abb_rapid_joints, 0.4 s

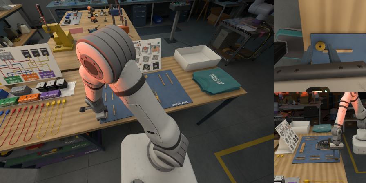R joints -52 30 125 3 23 -53, 319 345 42, 1 5 -100, 98 22 2, 38. Torso joints 544. Base. Head -6 52. Camera -2 142 708, 61 -7 -79, -11 -99 0
MoveAbsJ [-52.3,29.6,125.1,3.3,23.1,-53.2], vmax, fine, tool0;
g_MoveTo 37.6;
Set_torso [543.6];
Set_base [0.0,0.0,0.0];
Set_head [-6.4,51.9];

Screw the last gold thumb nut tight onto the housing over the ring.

MoveAbsJ [-52.0,31.5,126.3,6.3,18.2,-56.5], vmax, fine, tool0;
Set_base [-0.1,0.0,0.0];
